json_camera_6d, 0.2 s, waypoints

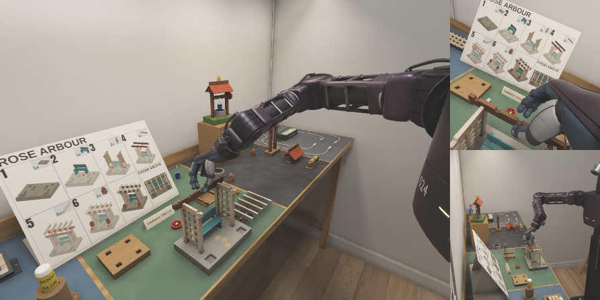R -64 97 600, -20 97 10, -76 -22 61, 19, tips 13 24 105, 20 55 105, 6 55 105, -8 34 55, -18 32 50. Base. Camera 471, -3 -93 -38
{"arm": {"position": [-0.064, 0.097, 0.600], "rotation": [-0.620, -0.044, -0.784, -0.759, -0.218, 0.613], "gripper": 0.019, "thumb": [0.013, 0.024, 0.105], "index": [0.020, 0.055, 0.105], "middle": [0.006, 0.055, 0.105], "ring": [-0.008, 0.034, 0.055], "little": [-0.018, 0.032, 0.050]}, "base": [0.000, 0.000, 0.000]}

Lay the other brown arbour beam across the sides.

{"arm": {"position": [-0.067, 0.071, 0.601], "rotation": [-0.616, -0.046, -0.786, -0.761, -0.224, 0.609], "gripper": 0.020, "thumb": [0.013, 0.023, 0.105], "index": [0.020, 0.055, 0.105], "middle": [0.005, 0.056, 0.105], "ring": [-0.008, 0.034, 0.055], "little": [-0.018, 0.032, 0.049]}, "base": [0.000, 0.000, 0.000]}
